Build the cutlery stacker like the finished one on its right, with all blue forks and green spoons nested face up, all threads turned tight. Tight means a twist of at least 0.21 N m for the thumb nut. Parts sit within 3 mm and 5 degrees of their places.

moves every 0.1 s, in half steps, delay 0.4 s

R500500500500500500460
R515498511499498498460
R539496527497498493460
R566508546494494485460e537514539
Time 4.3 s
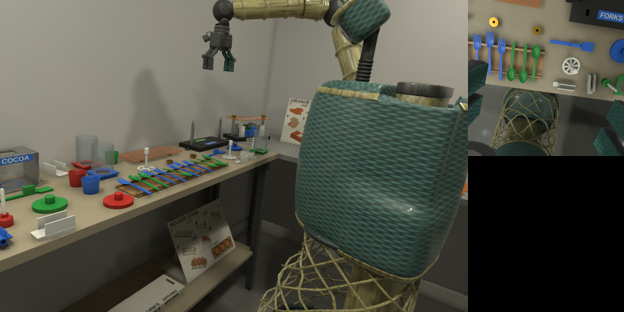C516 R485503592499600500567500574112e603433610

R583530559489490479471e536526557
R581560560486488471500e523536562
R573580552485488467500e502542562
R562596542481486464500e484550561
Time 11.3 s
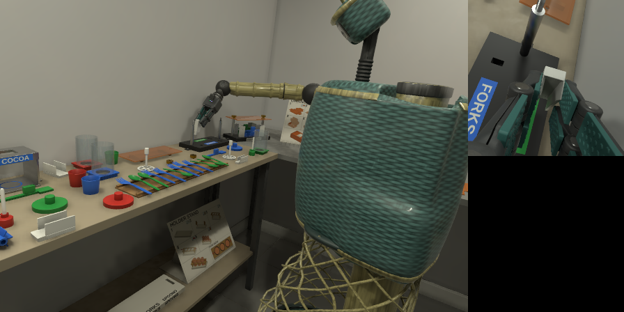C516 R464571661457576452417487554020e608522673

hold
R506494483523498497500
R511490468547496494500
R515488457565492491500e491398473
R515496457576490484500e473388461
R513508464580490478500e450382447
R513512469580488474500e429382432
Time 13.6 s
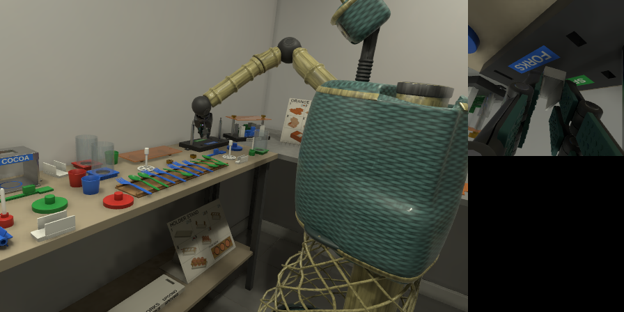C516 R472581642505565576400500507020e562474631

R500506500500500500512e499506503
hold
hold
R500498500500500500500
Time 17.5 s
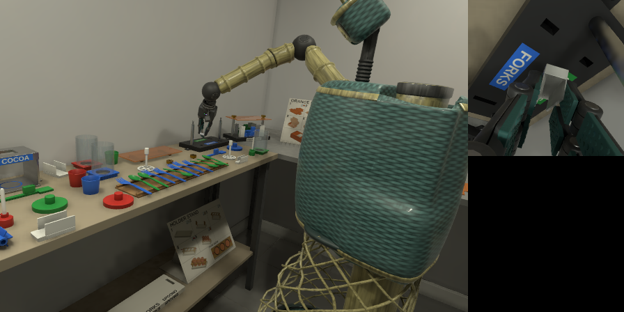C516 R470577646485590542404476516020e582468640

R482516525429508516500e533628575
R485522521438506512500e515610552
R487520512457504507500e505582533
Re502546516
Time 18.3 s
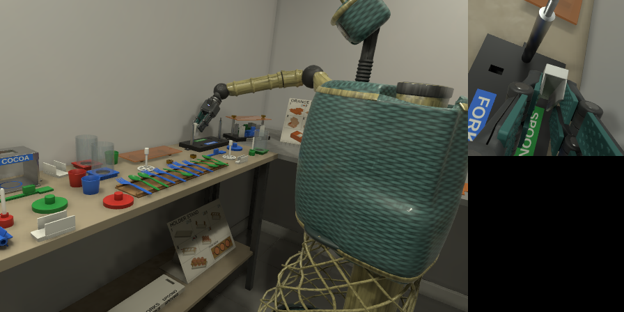C516 R462577654456577454417486554020e603502667

hold
R499500498
hold
hold
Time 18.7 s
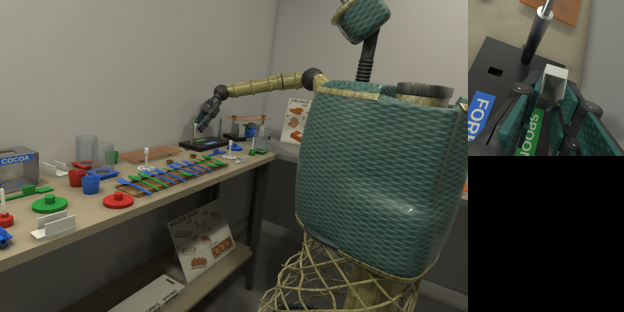C516 R462577654456576453417487555020e603504668

R500500500498500501500
hold
R499502498
R495510493
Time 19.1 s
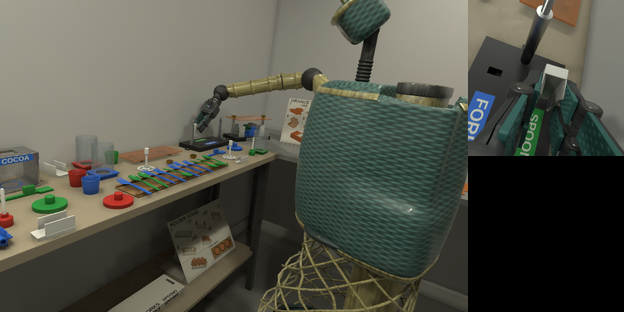C516 R462577654456576452417487555020e603504668

R490518491
R491516493
R495510493
R497506493
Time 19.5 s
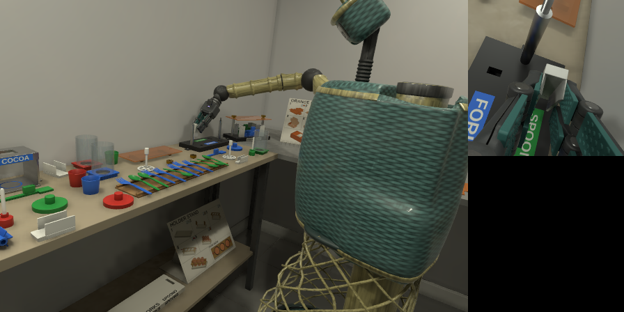C516 R462577655456576452417487555020e603504668

R497504493
R498504496498500496500
R501504497494500491500
R501506497494500490500
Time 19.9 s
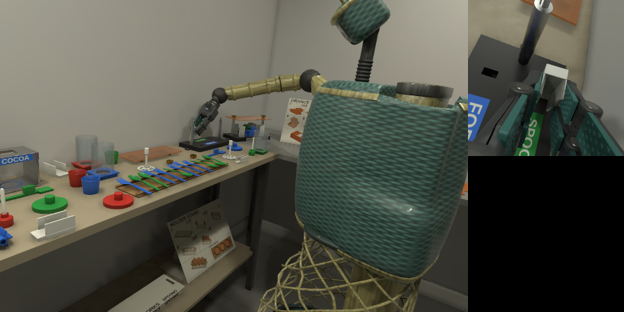C516 R460581653456576452417487555020e601506668

R498508501493500488500
R494508502493500488500
R493512503494500490500
R494514502
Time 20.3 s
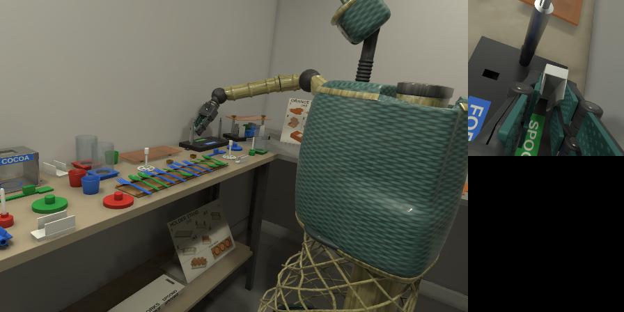C516 R460581653458576451417490555020e600506667

R498514501
hold
R500502500
hold
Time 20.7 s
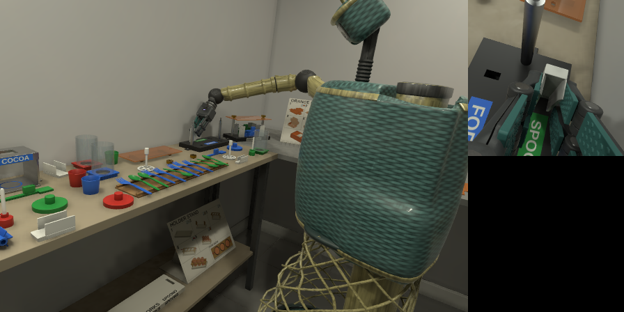C516 R459583653464577447417499555020e595507666

hold
R497502499500500500514
hold
hold
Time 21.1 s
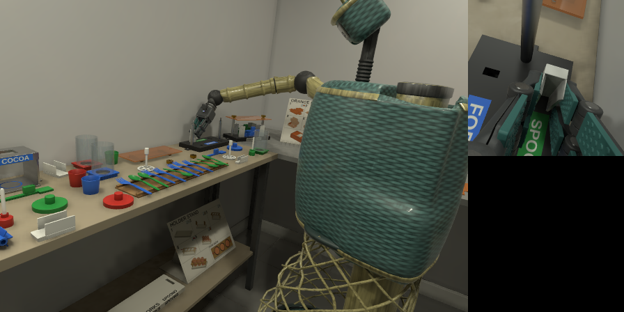C516 R459585653464576447417500556020e594508666

hold
R502498499
hold
R506486509
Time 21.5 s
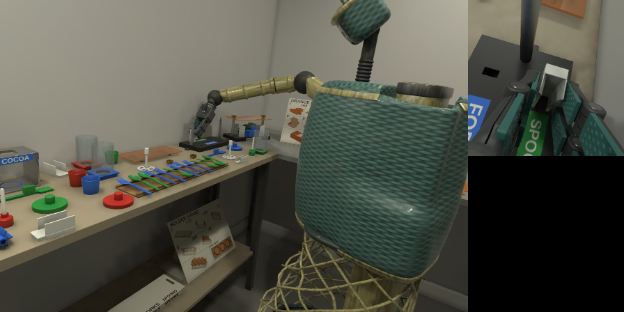C516 R459585654464576446417500555032e594509666

R514458523
R529432518498506496512
R546418496493516488500
R557426470484532476500
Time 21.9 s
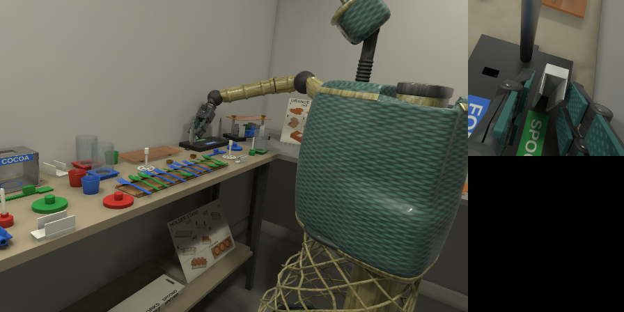C516 R459585653464576446417500555035e594508666

R556444453475550465500
R555464445469562456500
R555474445466564453500
R553482446465564452500e540438477
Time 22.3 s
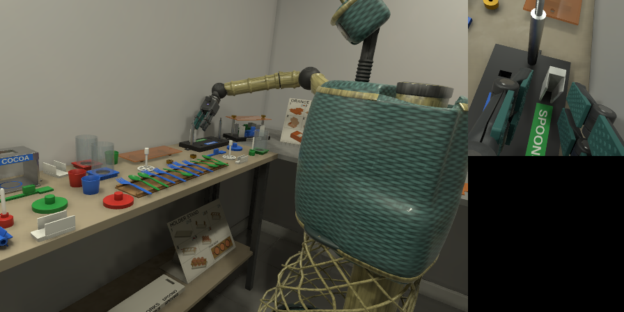C516 R465573656464576447420505560045e601501666

R550488447467564451500e534440473
R549492450468562453500e528438469
R549494450466562453500
R549496450465562452500
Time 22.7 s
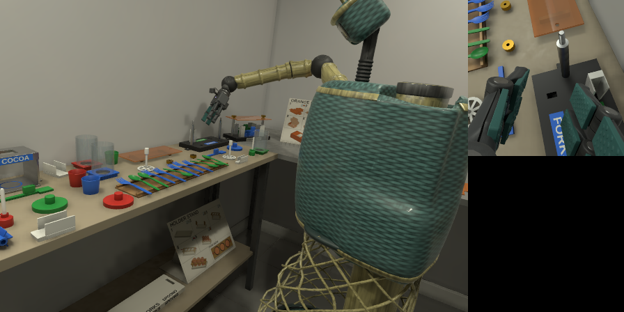C516 R477563645463575446458539582047e613485662

R549502450467562451500
R549504450467562451500
R549506450467562451500
R549510450467562451500
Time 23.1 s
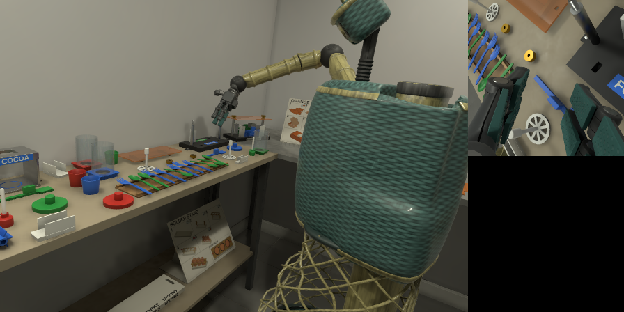C516 R488561634462574444516564575047e620472656

R549514450465562452500
R549518450465560452500
R551524449466560449500
R552530447466560449500
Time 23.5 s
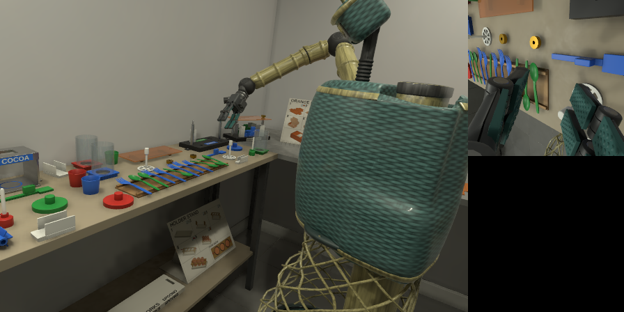C516 R499562623462573443568564537047e623459646

R551538445467560451500
R549544450473548459500
R540544460480530473500
R526534474490514487500
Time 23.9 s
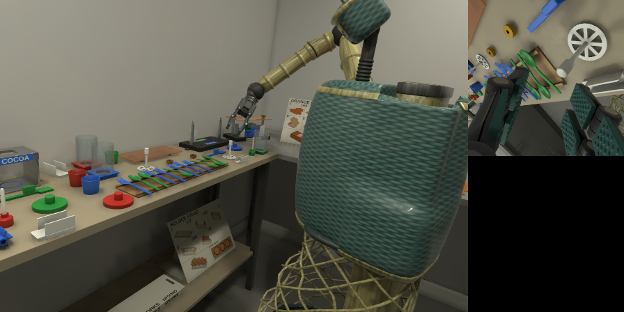C516 R510566612462572442592536484047e623448636

R513516488
hold
R499498498500500500500
hold
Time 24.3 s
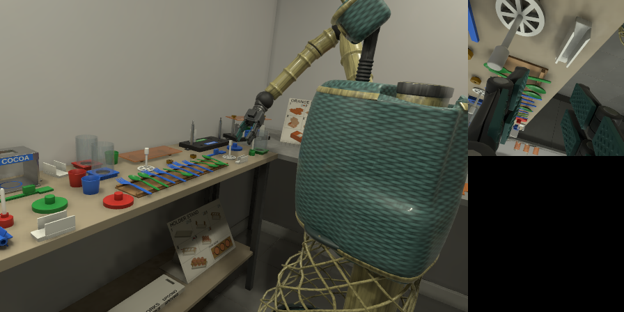C516 R520575602461571441585502447047e621444631

hold
hold
hold
R500498500
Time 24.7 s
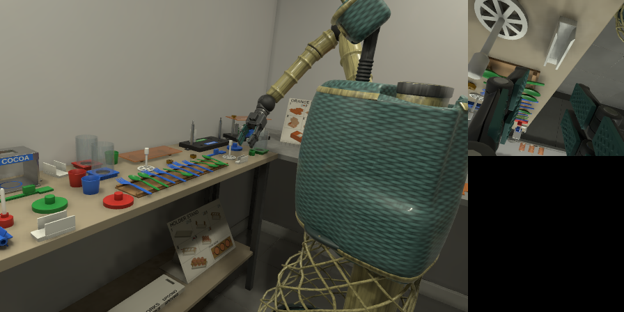C516 R522577600461571441584500445047e621444631

hold
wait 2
R501534497500502500490
R501570497
R500580500
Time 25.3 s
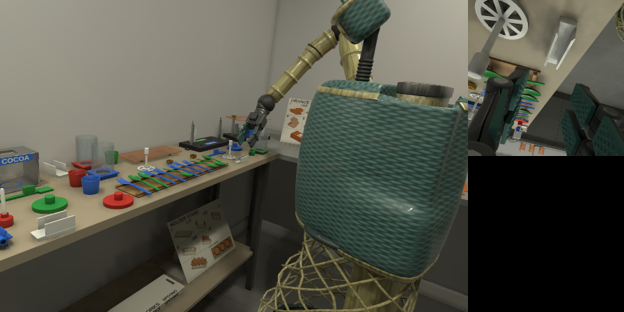C516 R522577600461570441584500445047e621444631

R500566500
R503536497
hold
R500498500502502499500
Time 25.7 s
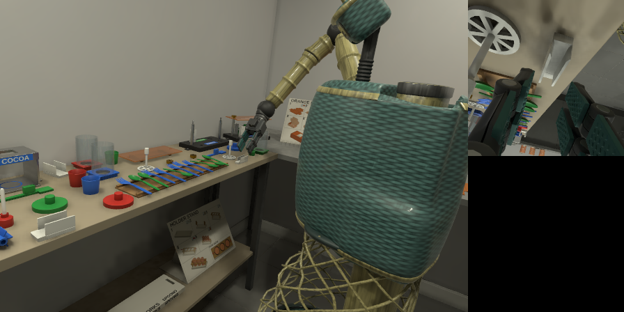C516 R522587600461570441583500445037e618449636

hold
R499500498500500500464
hold
R500500500
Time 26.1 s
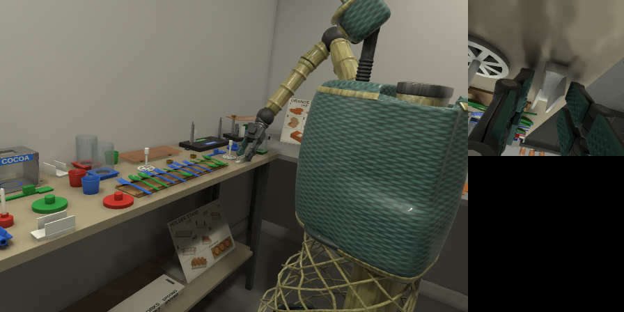C516 R522594600461570441583500445037e615456642

hold
hold
hold
hold
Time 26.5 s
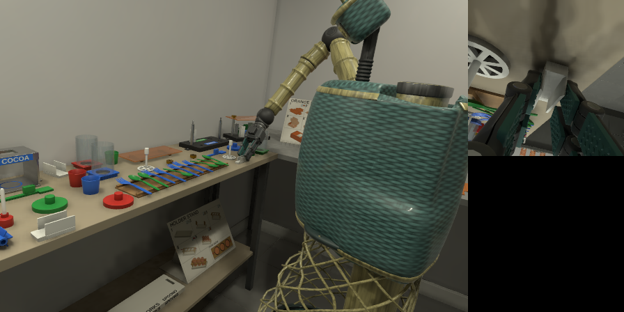C516 R522594600461571441583500444020e615456642

hold
R500494500
R496468502
R493440505503496503500
R484424513514478518500
R473422524523458536500
R467432531530446546500
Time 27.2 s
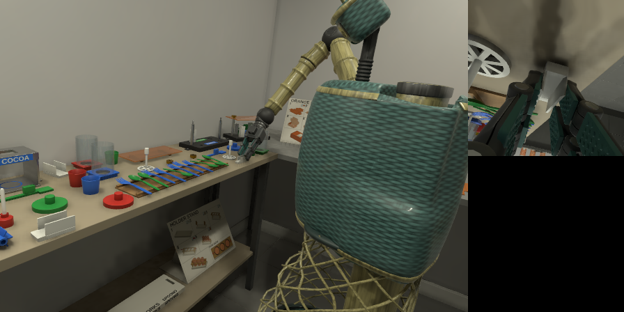C516 R522592600461570441583500444020e615455642

R465442531534444551500
R465450531534444551500
R465456531533442549500
R462464535534442551500
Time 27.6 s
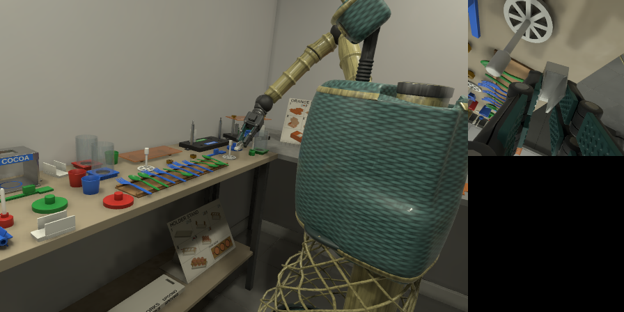C516 R518576604460571442591522465020e622448636

R461470536534444551500
R459474536536444550500
R459478536536442550500
R457486537536442550500
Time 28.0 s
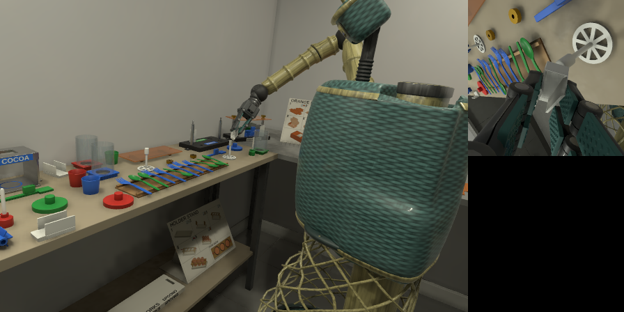C516 R510566611459571443580558515020e630453641

R458492539535444548500
R456498542537444549500
R456502540537444549500
R456510540537444549500
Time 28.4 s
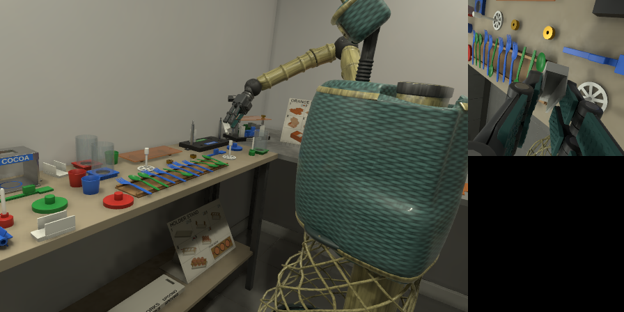C516 R501561619458571443538571560020e632463650

R456518540537442549500
R456526540537442549500
R458532539537444548500
R461542536539444547500
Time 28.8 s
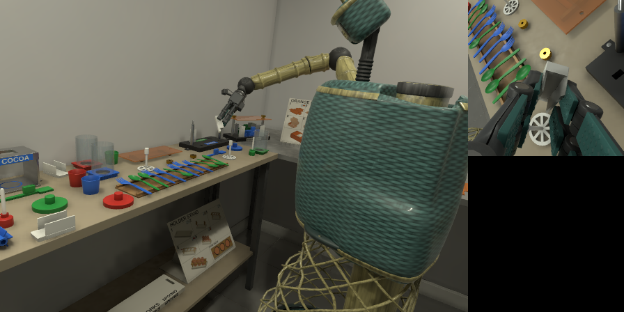C516 R492560628456571445483554583020e630476659

R462550533536448546500e477580529
R468552528527462534500
R477548522515478520500
R487528510508490510500
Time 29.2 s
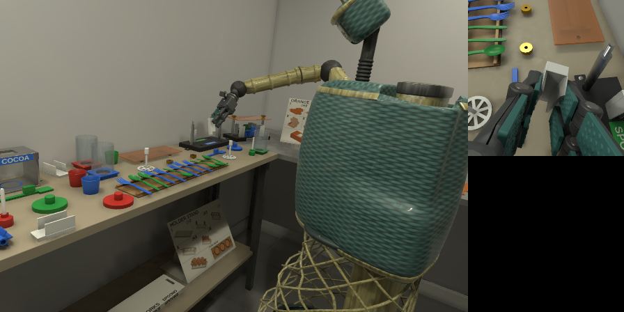C516 R483567637455571445434515574020e625492667

hold
hold
hold
R494510496
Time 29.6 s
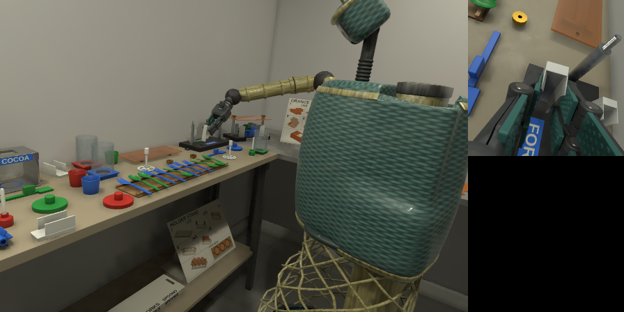C516 R477578643454570446417488555020e620506671

R490520491
R492518490
R495512493
R498506494
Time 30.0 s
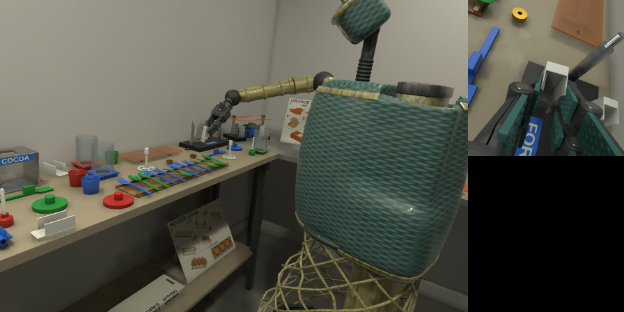C516 R476578643453570447417487555020e619506672

R497504493
R498504494497500497500
R500504496495500493500
R499506498492500490500
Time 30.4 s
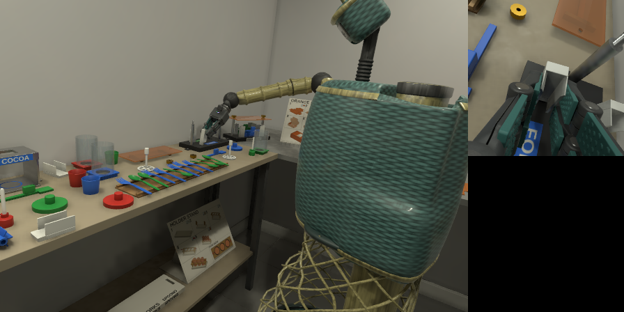C516 R475582642453570446417487555020e617508672

R497506499491500489500
R496508500491500489500
R494510500494500490500
R496512500
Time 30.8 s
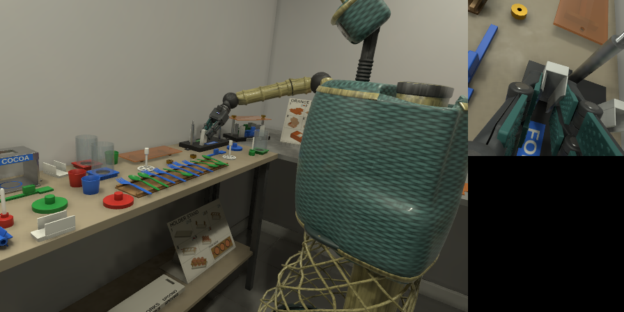C516 R475582642455571445417490555020e616508671

R497512499
R499508498
hold
hold
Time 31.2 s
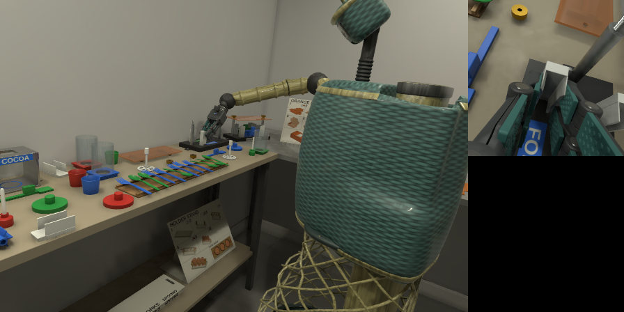C516 R474584642461571442417500556020e612509671

R499500498500500500514
hold
hold
hold
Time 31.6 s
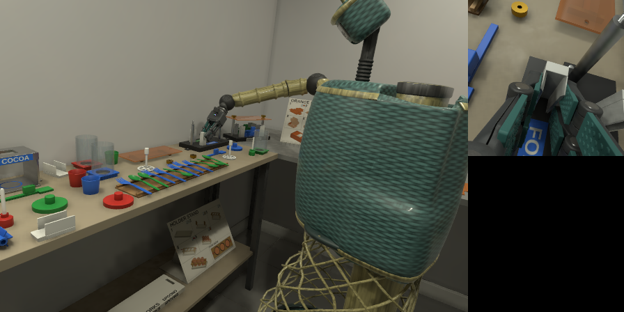C516 R474585642460571442417500556020e611509671

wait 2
R502488506
R511468517
R519440525
R524418522
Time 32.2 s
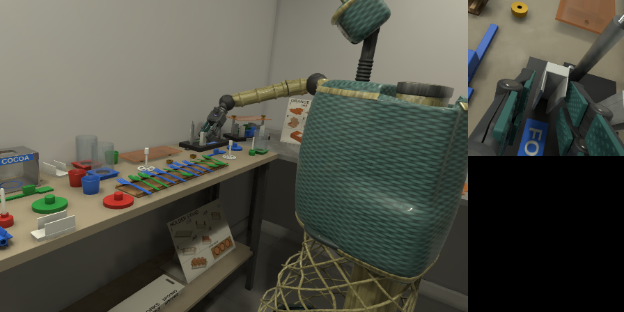C516 R473586642460571442417500556035e611509671

R528406506e541464494
R532408478e540462492
R532432463
R533464459
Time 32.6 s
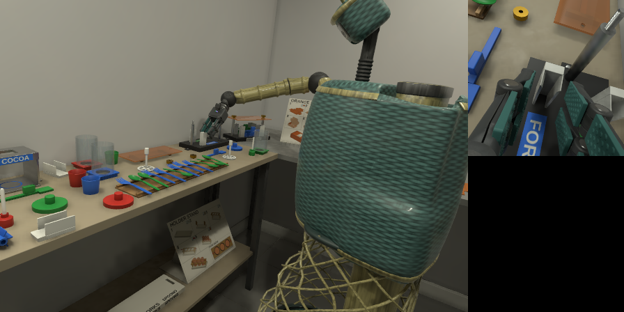C516 R476579645460571442417500556035e614507671

R524490469
R510498487
R501500497
hold
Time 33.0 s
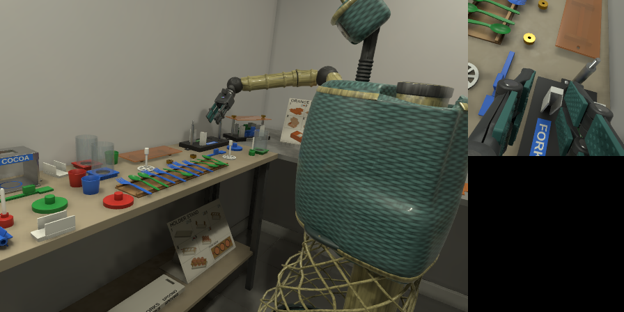C516 R482560643460571442417499556035e623498669

hold
B500500501
B500500506
B500500513
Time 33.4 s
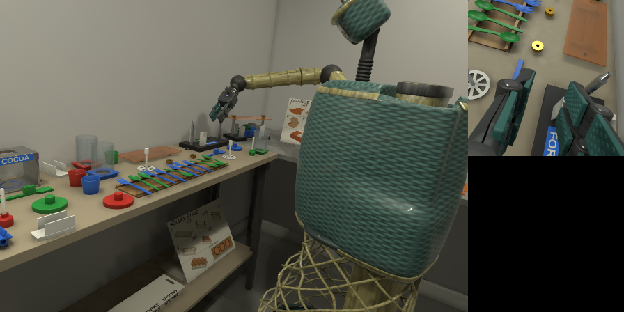C516 R486559639460571442417500556035e627497669

B500500520
B500500527
R498500496 B500500534
B500500539
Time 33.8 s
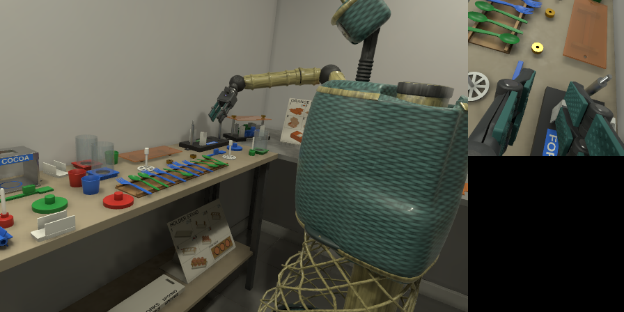C516 R484559638461571441416500555035e625497669

B500500545
B500500552
R497500497 B500500557
B500500562
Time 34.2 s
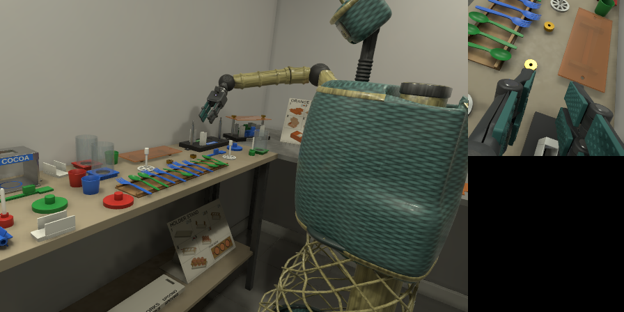C516 R472559626466571438412500547035e612497670

B500500565
B500500570
B500500573
R499500498500498500500 B500500577
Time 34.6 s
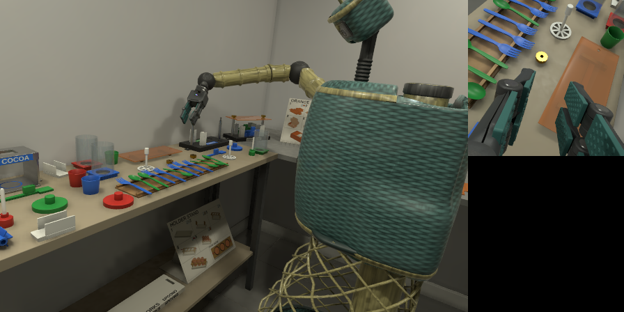C516 R452559601477571433405500532035e585497668

B500500581
R500500496 B500500581
B500500583
B500500585
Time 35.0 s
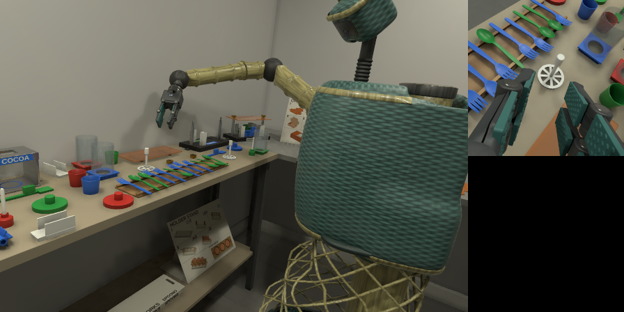C516 R433559565492571430401500511035e549497659

B500500585
B500500585
B500500583
B500500582
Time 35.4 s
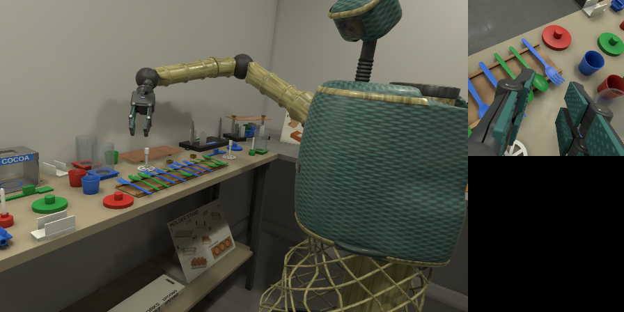C516 R421559519510571430401500486035e510497638

B500500580
B500500578
B500500575
B500500571
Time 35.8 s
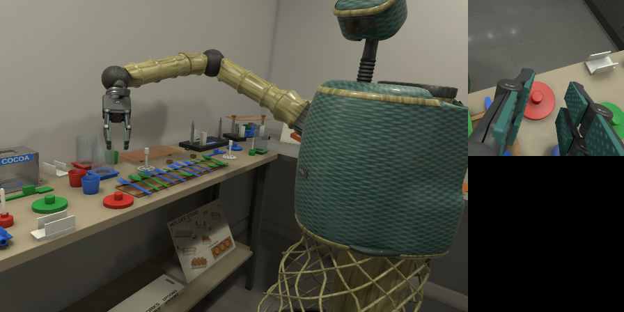C516 R421559470528571435408500461035e477497608

B500500568
R500498500 B500500563
R501498502 B500500559
B500500554
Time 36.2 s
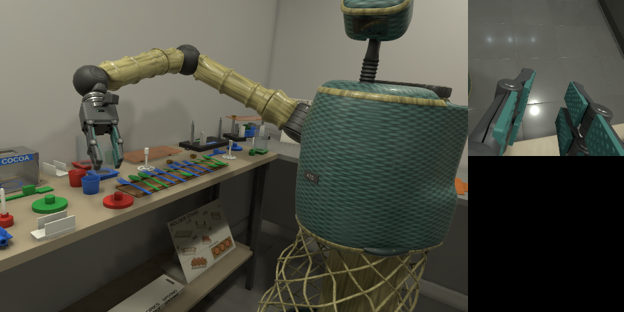C516 R432559426542571443420500441035e454497573

B500500548
R501500502500502500500 B500500542
B500500536
B500500529
